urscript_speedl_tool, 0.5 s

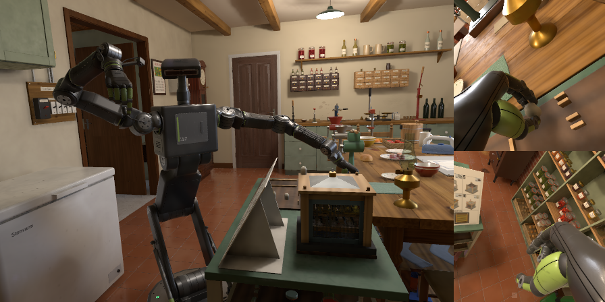R -333 27 1015, 0 100 0, 52 0 -86, 22, tips 15 21 124, 15 72 125, 6 43 74, -10 40 66, -21 39 60. L 599 461 1478, 0 100 0, -97 0 25, 15, tips 15 -33 124, 24 -63 125, 7 -62 125, -9 -39 58, -21 -39 53. Base. Camera 514, -1 17 99, 100 4 0

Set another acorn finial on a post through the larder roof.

speedl(in_tool([0.000, 0.001, 0.000, 0.00, 0.00, 0.00]), a=5) # right
rq_move(198) # right
set_thumb([0.000, 0.000, 0.000]) # right
set_index([0.000, 0.000, 0.000]) # right
set_middle([0.000, 0.000, 0.000]) # right
set_ring([0.000, 0.000, 0.000]) # right
set_little([0.000, 0.000, 0.000]) # right
speedl(in_tool([0.154, 0.017, -0.186, -0.01, -0.01, 0.16]), a=5) # left
rq_move(254) # left
set_thumb([0.000, 0.000, 0.000]) # left
set_index([0.000, 0.000, 0.000]) # left
set_middle([0.000, 0.000, 0.000]) # left
set_ring([0.000, -0.002, -0.002]) # left
set_little([-0.002, -0.004, -0.004]) # left
set_base([0.000, 0.000, 0.000])
